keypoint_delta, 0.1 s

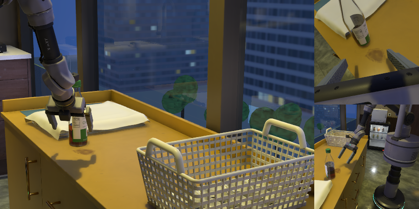R -279 458 1687, 3 73 68, 100 4 -8, 110. Camera 1383, 0 22 98, 100 -1 0

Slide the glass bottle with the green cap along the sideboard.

R494513511498492505499482519
